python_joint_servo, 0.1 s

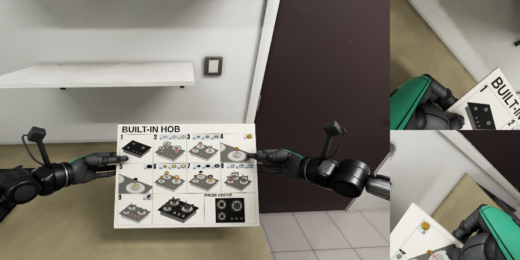R joints 46 81 -62 120 62 -13 122, 502 -185 261, 32 93 -17, 81 -36 -46, 0, tips 14 40 124, 18 53 126, 5 53 124, -12 51 122, -28 53 109. L joints 20 79 -35 118 75 -15 105, 504 202 256, 32 -93 -17, -81 -36 46, 0, tips 16 -40 124, 21 -54 125, 5 -51 126, -13 -50 121, -27 -57 109. Torso joints 344. Base. Camera 108 -2 603, 84 -2 -53, -2 -100 0
right.servo_j([0.807, 1.414, -1.085, 2.091, 1.081, -0.227, 2.122])
right.gripper.move(0.000)
right.move_thumb(0.014, 0.040, 0.124)
right.move_index(0.018, 0.053, 0.126)
right.move_middle(0.005, 0.053, 0.124)
right.move_ring(-0.012, 0.051, 0.122)
right.move_little(-0.028, 0.053, 0.109)
left.servo_j([0.353, 1.374, -0.606, 2.061, 1.303, -0.269, 1.828])
left.gripper.move(0.000)
left.move_thumb(0.016, -0.040, 0.124)
left.move_index(0.021, -0.054, 0.125)
left.move_middle(0.005, -0.051, 0.126)
left.move_ring(-0.013, -0.050, 0.121)
left.move_little(-0.027, -0.057, 0.109)
torso.move(0.344)
base.move(0.000, 0.000, 0.000)

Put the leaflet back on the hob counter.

right.servo_j([0.680, 1.344, -1.061, 2.018, 0.878, -0.168, 2.233])
right.move_thumb(0.014, 0.061, 0.116)
right.move_index(0.020, 0.034, 0.117)
right.move_middle(0.005, 0.050, 0.122)
right.move_ring(-0.012, 0.048, 0.120)
right.move_little(-0.027, 0.052, 0.109)
left.servo_j([0.329, 1.307, -0.684, 1.986, 1.275, -0.201, 1.751])
left.move_thumb(0.012, -0.059, 0.116)
left.move_index(0.020, -0.040, 0.119)
left.move_middle(0.005, -0.041, 0.120)
left.move_ring(-0.012, -0.045, 0.119)
